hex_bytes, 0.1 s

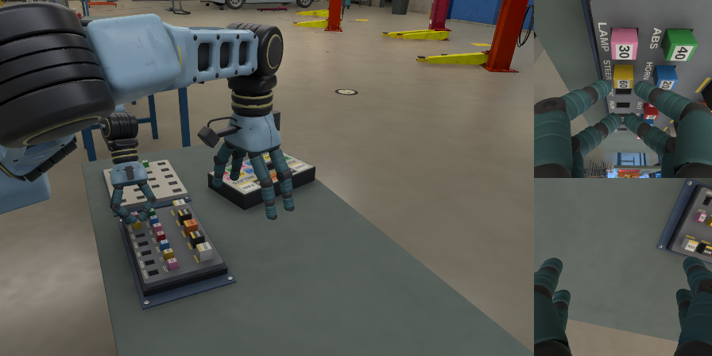R -18 325 589, 0 100 0, -68 0 73, 112, tips 19 -66 131, 19 66 131, -19 66 131, -19 -66 131. L -300 546 847, 19 89 -41, 90 1 43, 21, tips 18 18 129, 19 -19 131, -19 -9 127, -19 9 127. Base. Camera 599, 1 46 89, 100 -2 0

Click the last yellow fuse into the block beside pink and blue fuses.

80080080080080080000080080080080080080080080080080080080089383A74D800800800CB080080680E8007F48018007B381A80085A81A800800800
